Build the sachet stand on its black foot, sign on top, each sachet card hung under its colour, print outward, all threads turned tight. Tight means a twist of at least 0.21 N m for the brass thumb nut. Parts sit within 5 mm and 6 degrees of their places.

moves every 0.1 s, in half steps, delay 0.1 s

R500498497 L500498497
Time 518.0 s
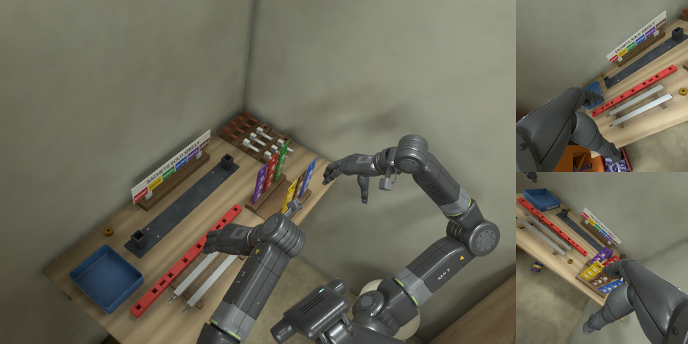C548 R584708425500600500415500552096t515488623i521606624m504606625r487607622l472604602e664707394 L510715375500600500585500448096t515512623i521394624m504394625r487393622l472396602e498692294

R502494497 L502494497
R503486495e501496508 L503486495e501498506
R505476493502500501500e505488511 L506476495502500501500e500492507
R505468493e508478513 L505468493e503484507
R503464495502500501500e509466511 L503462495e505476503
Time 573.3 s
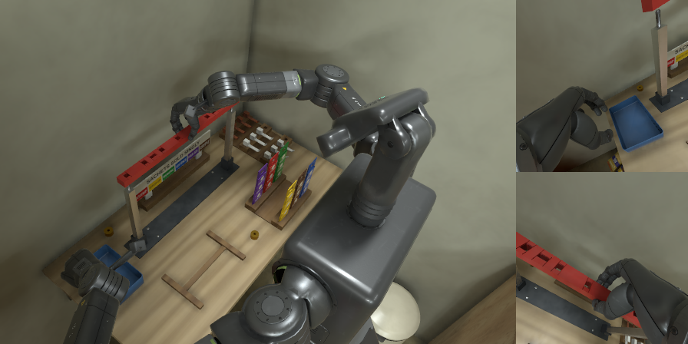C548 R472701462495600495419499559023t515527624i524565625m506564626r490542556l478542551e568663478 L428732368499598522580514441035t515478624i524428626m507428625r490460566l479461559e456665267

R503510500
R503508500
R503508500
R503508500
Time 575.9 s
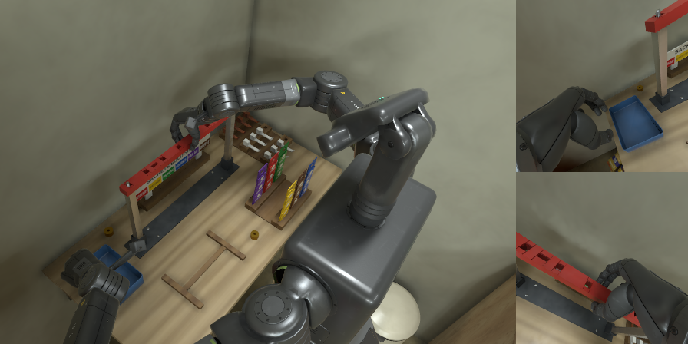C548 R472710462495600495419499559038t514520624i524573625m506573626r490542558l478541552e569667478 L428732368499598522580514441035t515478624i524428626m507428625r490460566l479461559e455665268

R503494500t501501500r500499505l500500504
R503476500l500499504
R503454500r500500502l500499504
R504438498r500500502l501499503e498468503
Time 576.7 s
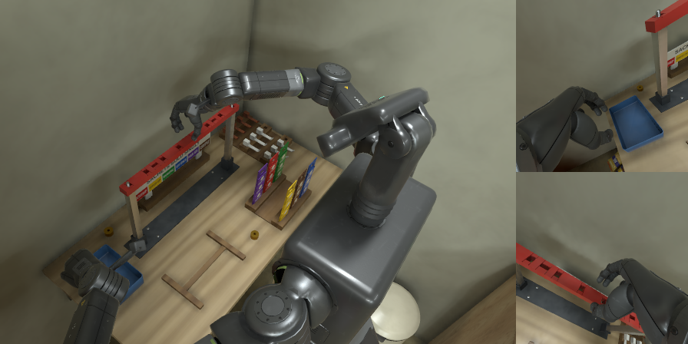C548 R476699458493600496419497559039t515520624i524574625m506574626r490540566l479539559e573663479 L428732368499598522580514441035t515478624i524428626m507428625r490460566l479461559e456665267

R574562451498500509500
R568578454498498509500
R559584460500498510500
R554590463500500510500
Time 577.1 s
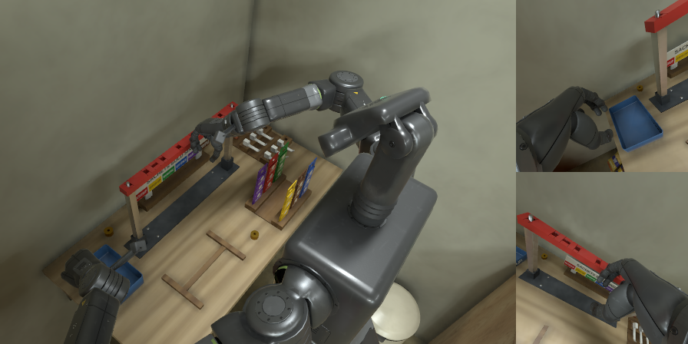C548 R491714447486599495419491558039t515520624i524574625m506574626r490540566l479539559e584671480 L429732368499598522580514441035t515478624i524428626m507428625r490460566l479461559e455665268

R551590466498500509500e543546493
R545578471498500509500e537538491
R536562477499500507500e529532492
R520536488499500504500
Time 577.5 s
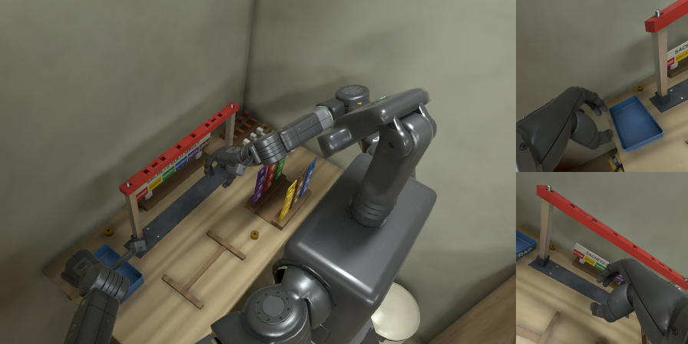C548 R499729442480598495420487558039t515520624i524574625m506574626r490540566l479539559e592680478 L429732368499598522580514441035t515478624i524428626m507428625r490460566l479461559e455665268

hold
hold
R500498500
hold
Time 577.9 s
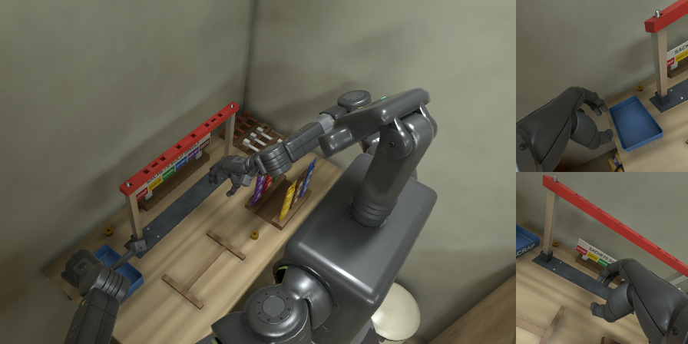C548 R500733441479598495420486559039t515520624i524574625m506574626r490540566l479539559e593681478 L429732368499598522580514441035t515478624i524428626m507428625r490460566l479461559e456665268

R501502498e502514497 L502502501e501510498
R502512501e510544490 L502514501e506534495
R502530501e518576483 L503530500e508558493
R503546500e519594479 L501544498e511574493
